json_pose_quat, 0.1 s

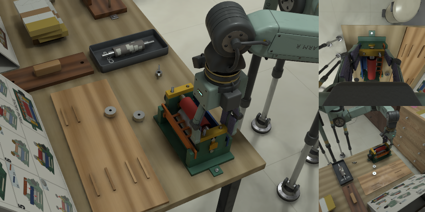R 727 64 884, 0 1 -100, 92 -39 0, 65. Camera 1224 328 1514, -54 -44 -72, -65 76 2
{"arm": {"position": [0.727, 0.064, 0.884], "rotation": [0.003, -0.833, -0.553, -0.003], "gripper": 0.065}}

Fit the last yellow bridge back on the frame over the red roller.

{"arm": {"position": [0.728, 0.064, 0.883], "rotation": [0.007, -0.833, -0.553, -0.003], "gripper": 0.076}}
